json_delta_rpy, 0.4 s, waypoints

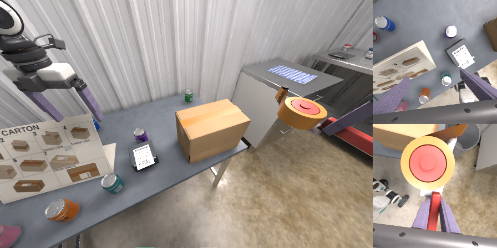R 395 -428 1097, 15 7 -99, 45 -89 0, 22. L 459 359 1083, 0 0 -100, 0 -100 0, 128. Base. Head 0 46. Camera 151 0 1365, 70 0 -72, 0 -100 0

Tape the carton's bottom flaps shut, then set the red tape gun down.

{"right": {"position": {"x": -33.0, "y": -123.3, "z": 1.7}, "rotation": {"roll": -0.2, "pitch": -0.5, "yaw": 2.4}, "grip": 0.00}, "left": {"position": {"x": -0.1, "y": 0.3, "z": -0.1}}, "base": {"forward": 0.0, "left": -0.1, "turn_left": 0.0}}
